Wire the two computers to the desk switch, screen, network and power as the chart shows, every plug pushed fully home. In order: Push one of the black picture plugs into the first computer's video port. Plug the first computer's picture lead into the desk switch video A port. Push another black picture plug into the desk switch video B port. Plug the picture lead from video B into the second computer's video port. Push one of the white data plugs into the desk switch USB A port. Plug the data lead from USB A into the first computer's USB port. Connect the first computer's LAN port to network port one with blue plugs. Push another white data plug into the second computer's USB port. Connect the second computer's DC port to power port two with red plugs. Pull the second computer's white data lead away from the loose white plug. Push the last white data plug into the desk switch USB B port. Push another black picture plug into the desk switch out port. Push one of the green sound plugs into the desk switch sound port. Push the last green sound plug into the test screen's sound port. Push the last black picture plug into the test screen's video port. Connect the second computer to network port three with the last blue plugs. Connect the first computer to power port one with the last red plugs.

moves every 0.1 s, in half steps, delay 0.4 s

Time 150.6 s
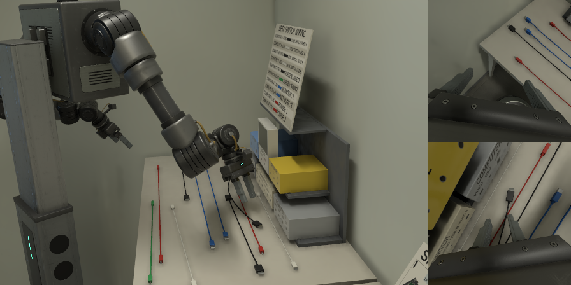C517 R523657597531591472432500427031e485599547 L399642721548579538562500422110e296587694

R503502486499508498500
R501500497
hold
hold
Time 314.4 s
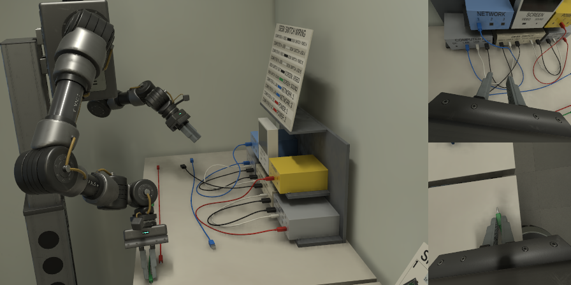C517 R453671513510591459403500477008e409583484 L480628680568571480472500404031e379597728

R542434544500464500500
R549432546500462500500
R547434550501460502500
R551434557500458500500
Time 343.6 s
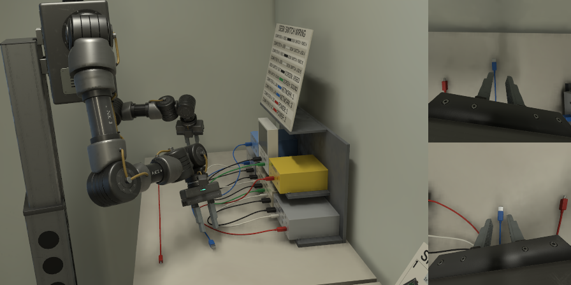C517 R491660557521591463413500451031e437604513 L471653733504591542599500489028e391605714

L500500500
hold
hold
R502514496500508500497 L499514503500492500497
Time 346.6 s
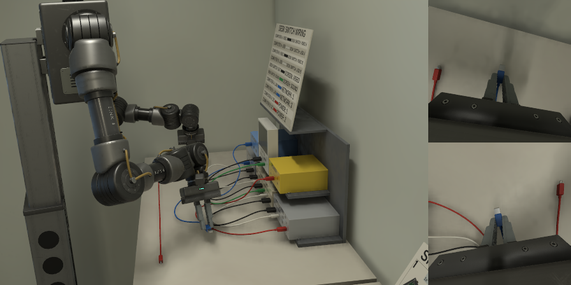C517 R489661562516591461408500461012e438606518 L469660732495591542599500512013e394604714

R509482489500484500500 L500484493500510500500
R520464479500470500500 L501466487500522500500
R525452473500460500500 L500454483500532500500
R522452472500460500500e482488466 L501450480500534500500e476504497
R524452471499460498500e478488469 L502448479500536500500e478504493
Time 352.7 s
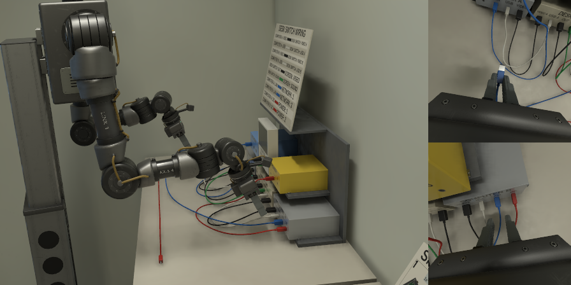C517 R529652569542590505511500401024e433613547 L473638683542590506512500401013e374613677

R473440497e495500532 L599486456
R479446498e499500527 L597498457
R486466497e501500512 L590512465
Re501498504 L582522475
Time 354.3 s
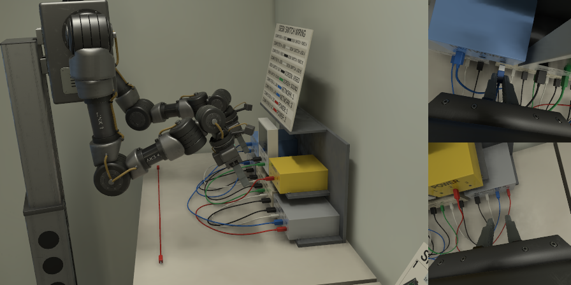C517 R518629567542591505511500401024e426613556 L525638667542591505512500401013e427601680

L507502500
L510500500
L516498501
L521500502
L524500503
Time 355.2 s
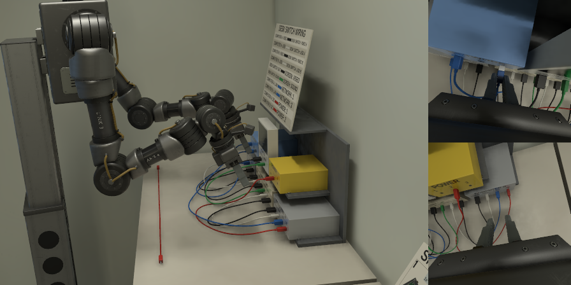C517 R518629567542591505511500401024e426613556 L528638667542591505512500401013e430600680

L513500501
L506500501
hold
hold
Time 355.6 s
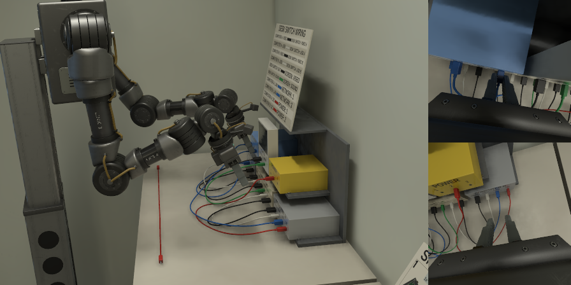C517 R518629567542590505511500401024e426613556 L530638667540591505512501401013e433598679

hold
R485504479500514500504 L504500499501500497512
R470510460500528500500 L503500501
R451522454500538500500
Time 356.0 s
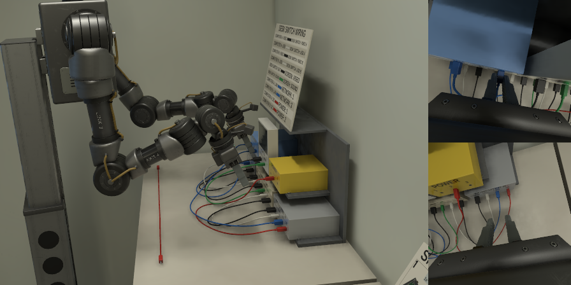C517 R518629567542591505511500401024e426613556 L530638667541591505512500401013e432598680

R441530460500540500500 L496500498
R434538468500540500500
R435540472500540500500 L494498499
R436542474503540501500 L480486499
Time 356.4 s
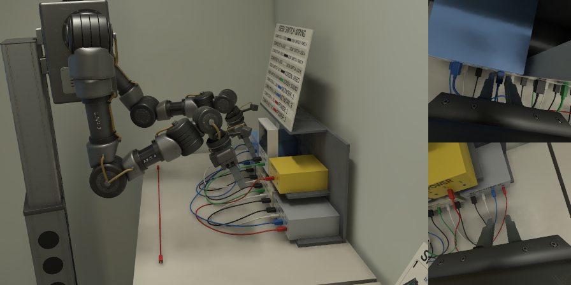C517 R515630564542591501502500400028e423613550 L531638668542591505512500401025e432598680

R436544474503540501500 L462472497
R434544475501540502500 L444458497
R431542474500540500500 L435454501500496500500
R431542474500540500500 L422464517498484501500
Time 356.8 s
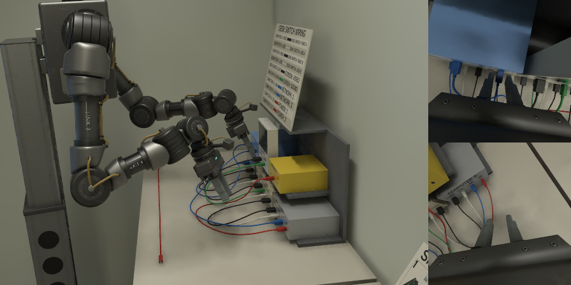C517 R503636556541590489475499403028e417609526 L530638667542590505512500401025e431599680

R433542473501540502500 L412478534498472501500
R434540475501540502500 L408494549501464502500
R430538476501540502500 L409502558501460502500
R431532477500540500500 L411512561500458500500
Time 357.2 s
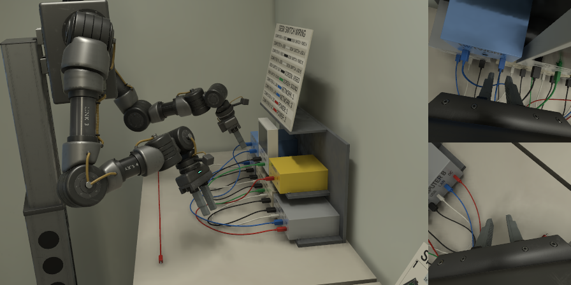C517 R490645551537590479450500413028e419602507 L521631667543590506512500401025e424603681

R428532477500540500500 L412522558498458501500e438506569
R428528477500540500500 L415532556501458502500e440500568
R431524477501538502500 L415538553501458502500e443494566
R436520478501534502500 L418542554500458500500e444488567
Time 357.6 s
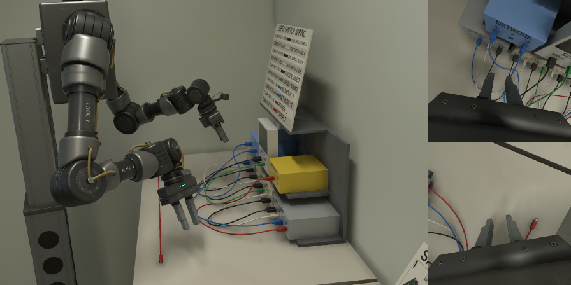C517 R477652546530590470428500430028e419597499 L503628675540590514533500406025e413606691

R445516484500528500500 L418544554498458501500
R466510489500518500500 L418544554498458501500
L418544554501458502500
L420544553501458502500
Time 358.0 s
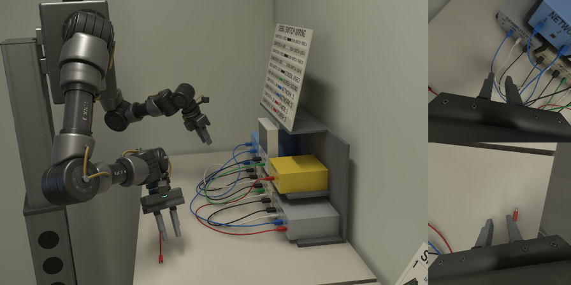C517 R463658541521591463412500452028e416595496 L486634686535590525559500419025e401606705

L420544553500460500500
L420544553500460500500
L418542554500460500500
L420540553500460500500
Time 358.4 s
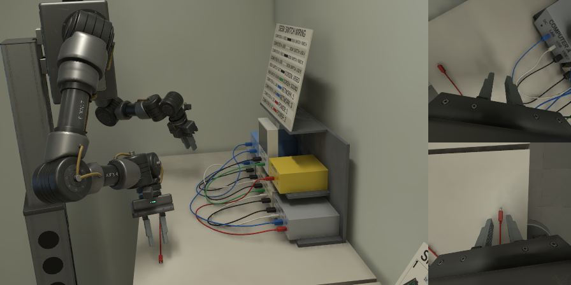C517 R456660538515591461407500465028e413593494 L470642696526591534579500439025e390604717

L421536552500460500500
R500500500 L428530547500464500500
L433526544500468500500
L441522538500472500500
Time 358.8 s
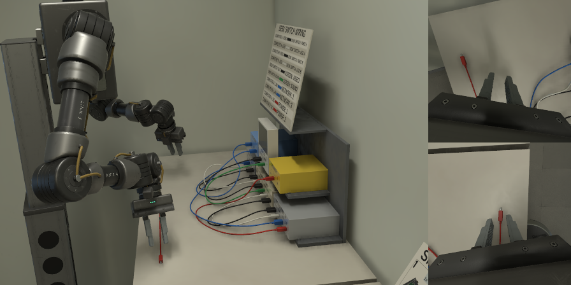C517 R456660538515591461407500464028e412593494 L454651707515590540593500464025e379600725

L449518532501476502500
L471510518501484502500
L488504508
hold
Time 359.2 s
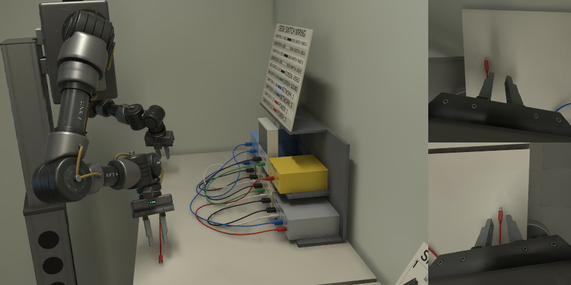C517 R456660538515591461407500464028e412593494 L439657716506591542599500488025e368597727

hold
R501514494500510500497 L501516504
R503528491500518500500 L498532508500498500500
R503538491500518500500 L498540508
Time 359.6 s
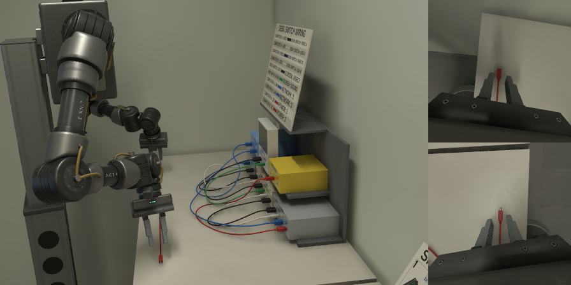C517 R456660539515591461407500464028e412593494 L432660720500590543600500500025e363596727

R503538493500514500500 L499538506
R501536497 L501534504
R502530499 L501528502
R500518500 L500516500
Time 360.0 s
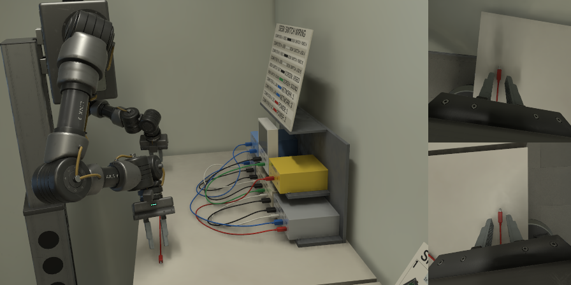C517 R456663537513591460405500470025e412594495 L432663721500590543600500500025e363597726

hold
hold
R500504500500500500474 L500500500500500500475
hold
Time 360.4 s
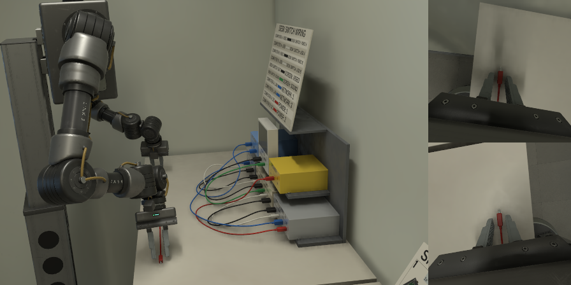C517 R457670537510591459403500476025e415595497 L432670722499590543600500501025e363599723

hold
R500504500
hold
hold
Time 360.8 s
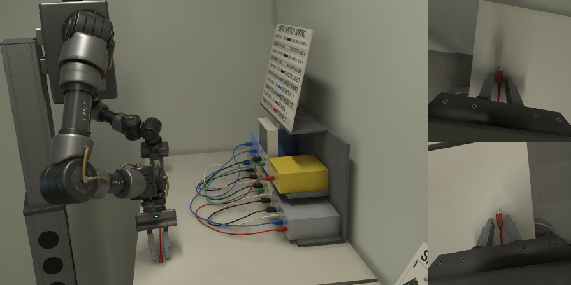C517 R457671537510590459403500476025e415595497 L432670722500590543600500501022e363599723

R500500500 L499498498
R501488504 L501486494
R498472511 L499470488
R495462521e471508518 L501462480
R490460528e474512523 L498460472
R489460534e484514526 L501460466
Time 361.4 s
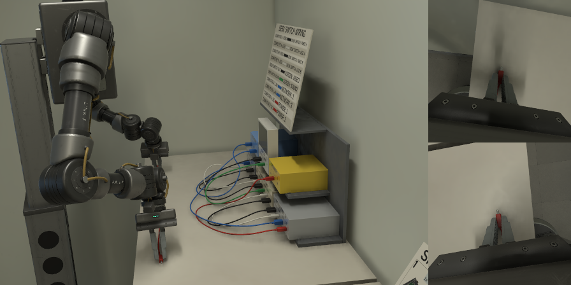C517 R457671537510590459403500476009e415595497 L432670722500590543600500501010e363599723

R492462535 L501462463
R497474524 L502476474
L501490487
hold
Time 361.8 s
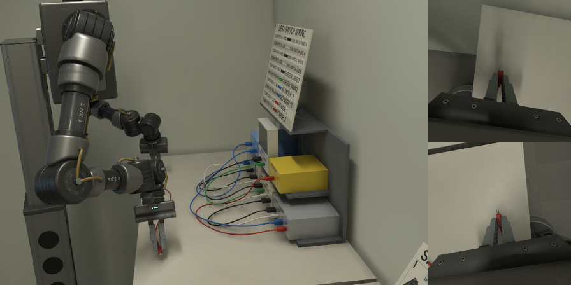C517 R456664540510591459403500476009e411597499 L432664718500590543600500501010e365597727

hold
R498500501
R503498505500494500500 L511488502500506500500
R511494512500482500500 L533466502500520500500
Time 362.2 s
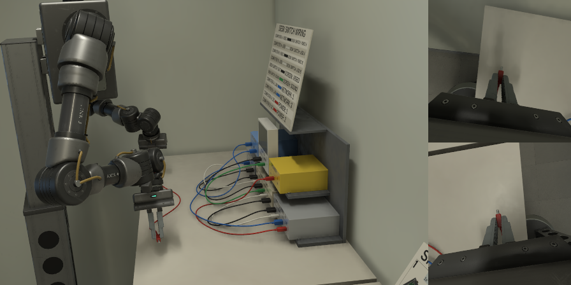C517 R455659545510591459403500476009e410599503 L433659713500590543600500501010e368596729

R518490519500472500500 L552446501500532500500
R520488522500464500500 L562436499500538500500
R524488525500462500500 L568434500500540500500
R523490526501462502500 L570436500500540500500
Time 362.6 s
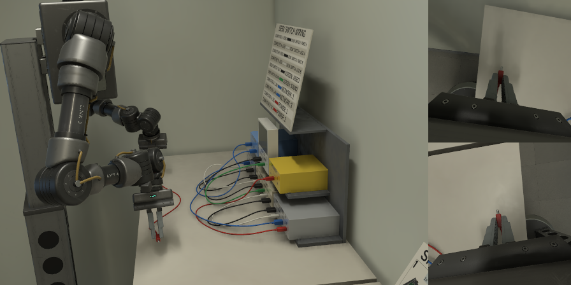C517 R455659545511591459403500475009e410599503 L433658713500590543600500499010e368596729

R525492526501460502500 L573444501500540500500
R523494526500460500500 L579454502500540500500
R525494526500460500500 L586462501500542500500
R524496527500462500500 L589468499500542500500
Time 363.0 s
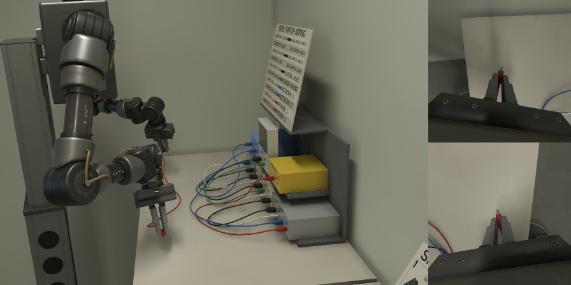C517 R458657549520590462411500454009e416599502 L444647713510591541597500476010e372596729

R525498526501460502500 L592470500502542499500
R525498526500462500500 L592472500502540499500
R524498527500462500500 L590480501502540499500
R524498527502460499500 L588488500500542500500
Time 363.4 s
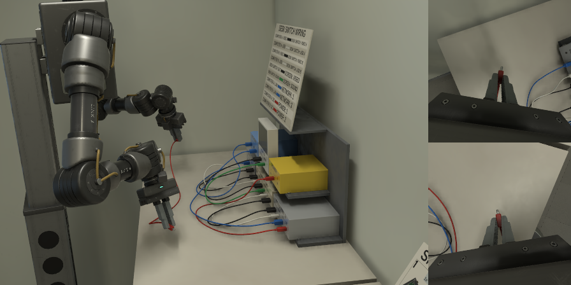C517 R463655555529590469427500432009e422599501 L460637714520591536587500450010e378600723

R525498526501460502500 L580508500500542500500
R525498526501462502500 L573528501502540499500
R524498527500462500500 L568550500502540499500
R524496527500460500500 L562564501502542499500
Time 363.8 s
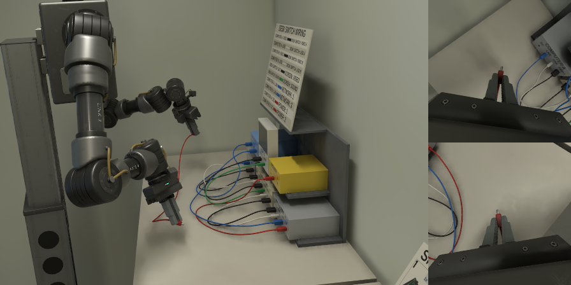C517 R468655560536590477447500415009e429598501 L478632714530591529570500428010e389606711

R526496528500460500500e547492502 L559574501502542499500
R526496528501460502500 L559576501502540499500
R525496526500462500500 L559574501500536500500
R521496527500464500500 L559570501499530498500
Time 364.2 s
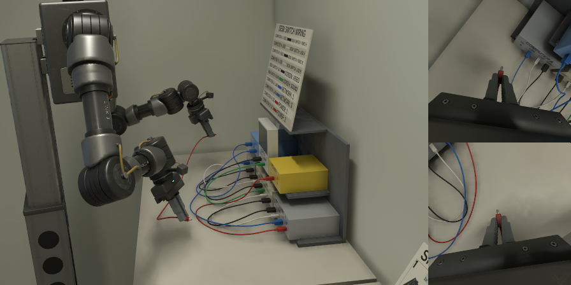C517 R473654565541591488472500404009e437597501 L493636714537591520547500412010e400610693

R515496519500472500500 L557562502499520498500
R510500508 L557552505
L551536506502504499500
R499500498 L542522508
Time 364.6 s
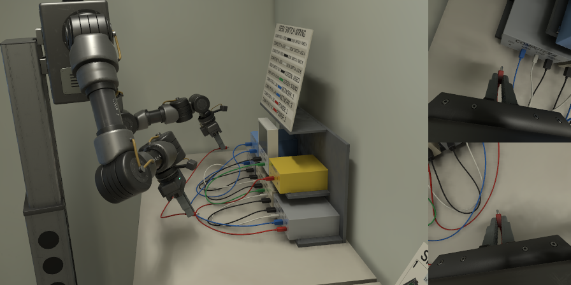C517 R478654571542591500499500400009e447595501 L505651714541591509521500402010e410609680

L529512504
L517504503
hold
hold
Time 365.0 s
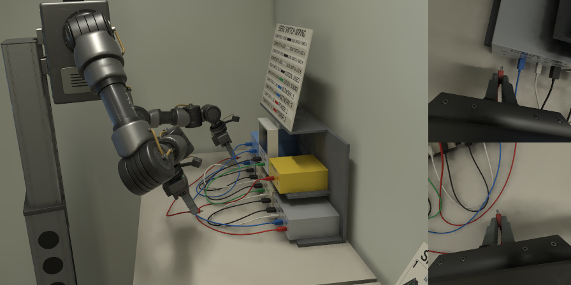C517 R480653573542591505511500401009e459591502 L516661715542591505512500401010e421604683

L498500501
hold
hold
L503502501
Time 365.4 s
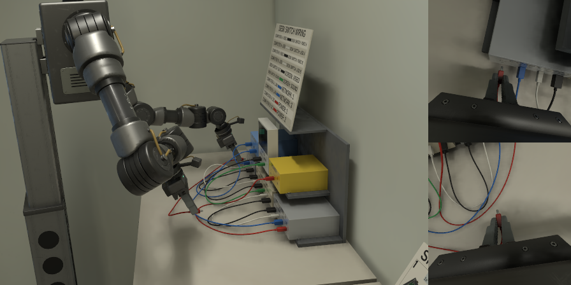C517 R480653573542591505511500401009e458591502 L520663715542590505512500401010e425602685

L507502500
L513502501
L516500501
L518500502
L521498502
L527500503
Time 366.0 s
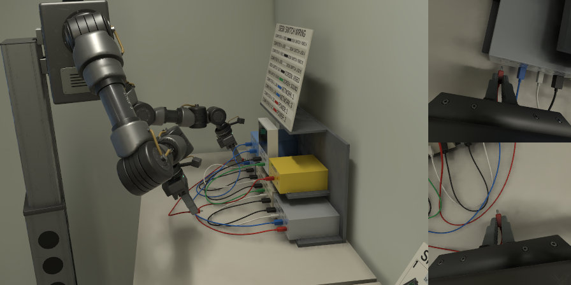C517 R480653573542591505511500401009e458591502 L521663715542590505512500401010e425602686

L529500504
L527500503
hold
L511500502
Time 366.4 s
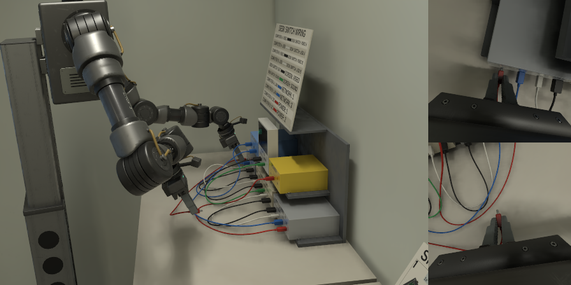C517 R479653573542591505511500401009e458591502 L523663716542591505512500401010e428600687

L506500501
L504500502
hold
hold
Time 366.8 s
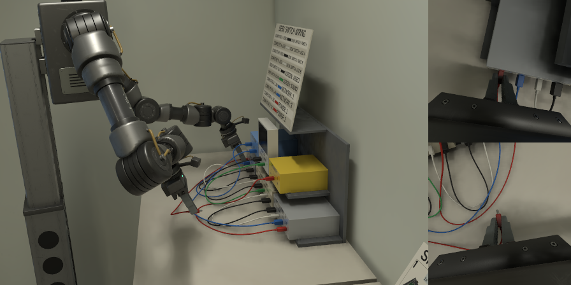C517 R479653573542591505511500401009e458591502 L524663716541591505512500401010e431598688

L504500499499500498512
L503500501
hold
hold
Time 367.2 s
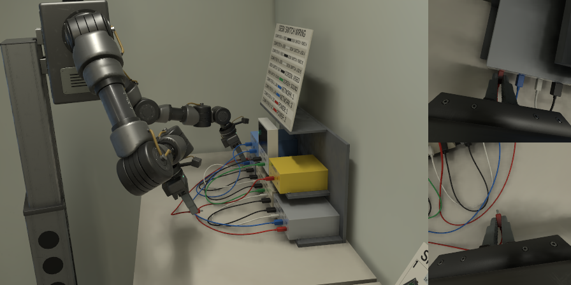C517 R480653573542591505511500401009e458591502 L524663716542591505512500401010e430599687

L497500499
L494496499
L481486496
L465474495
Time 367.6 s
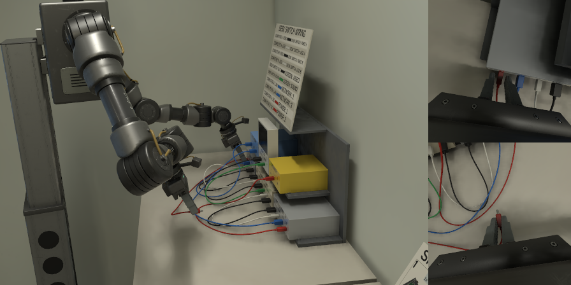C517 R480653573542591505511500401009e458591502 L525663716542591505512500401022e430599687

L451462495
L445452494
L445442494
L449434494
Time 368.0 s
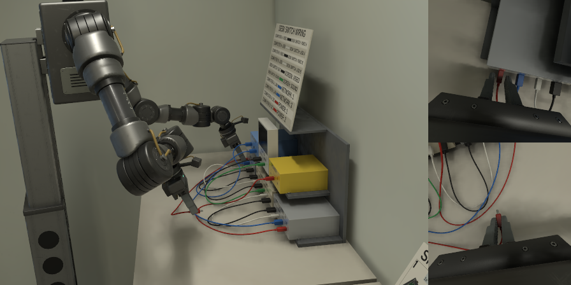C517 R480653573542591505511500401009e458591502 L523662716542591505512500401022e428600687

L458428495
L463428496
L469430497
L472432498
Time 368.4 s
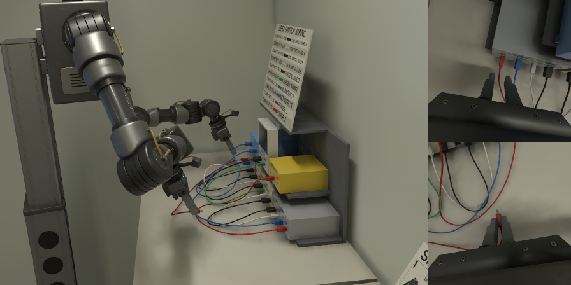C517 R480653573542591505511500401009e458591502 L513653715542590505512500401022e418606682

L474438498
L477448499
L486468497
L494486499
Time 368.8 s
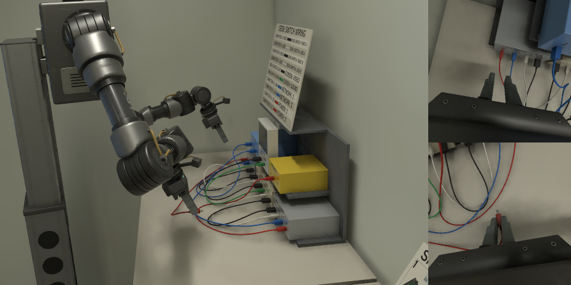C517 R480653573542591505511500401009e458591502 L505639714542590505512500401022e414607677

hold
L501500502
hold
hold
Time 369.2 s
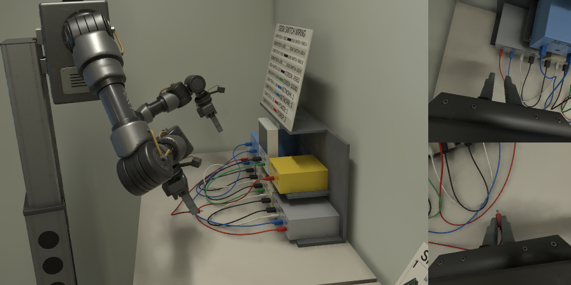C517 R480653573542591505511500401009e458591502 L501629713542590505512500401022e415607675

hold
Re488508501
Re463522499
R498500501e434536497
Re416544497 L500498500e503514505
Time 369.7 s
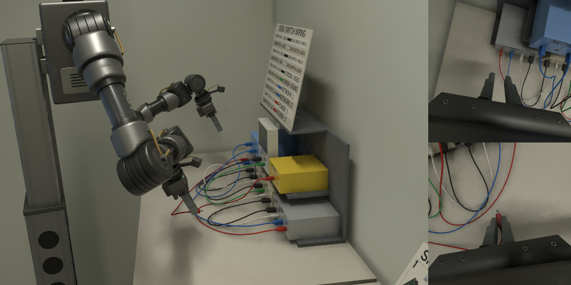C517 R480653573542591505511500401009e458591502 L501629713542591505512500401022e415607675

Re407546503 Le505516507
Re406548509 Le506516505
Re411546515 Le508516502
Re422540517 Le508516502
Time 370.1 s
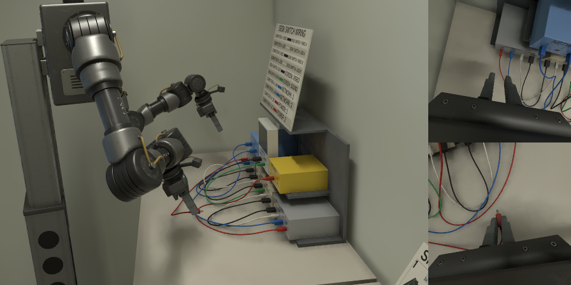C517 R480654573541591505511500401009e452595502 L501629713542591505512500401022e415608675

Re436534520 Le508516502
Re451528517
Re466522514
L500500500
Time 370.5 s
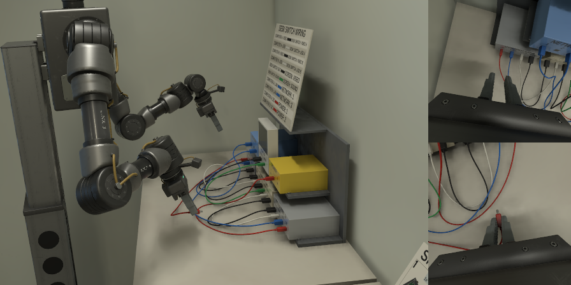C517 R480654573541591505511500401009e433604503 L501628713542591505512500401022e416611676

Re491508504
hold
hold
hold
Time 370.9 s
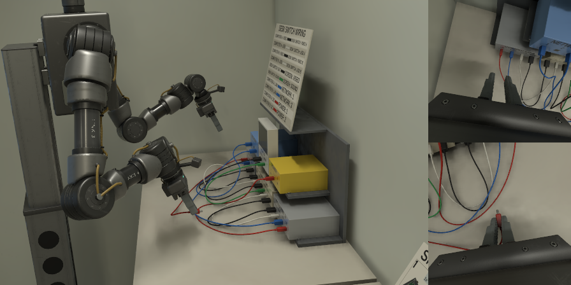C517 R480653573542591505511500401009e422610507 L501628713542591505512500401022e418614676

R516476513
R531452524
R542436537
R554424543
